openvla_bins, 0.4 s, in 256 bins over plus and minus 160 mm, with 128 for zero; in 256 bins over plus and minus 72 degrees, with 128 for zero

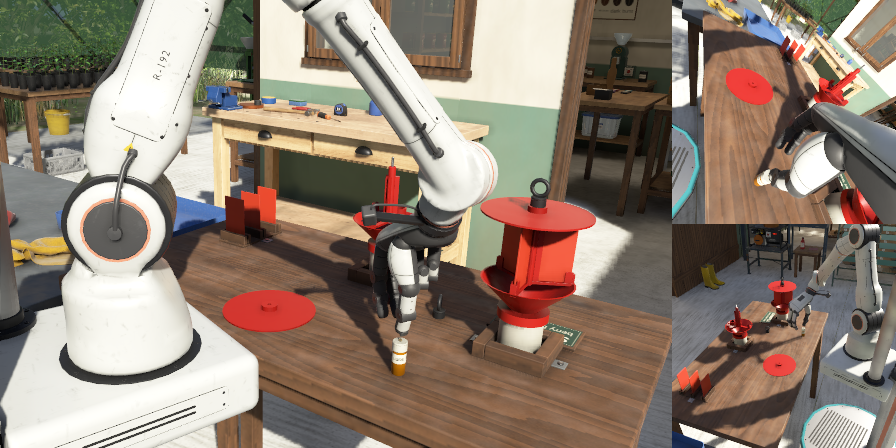R 95 143 1003, -3 95 30, -24 -30 92, 39, tips 22 36 177, 33 96 178, 8 96 178, -14 57 94, -30 56 84. Base. Camera 1392, 4 -95 -31

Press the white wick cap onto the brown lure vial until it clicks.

127 142 133 128 128 128 72 128 128 128 128 128 128 128 128 128 128 128 128 128 127 129 128 128 128
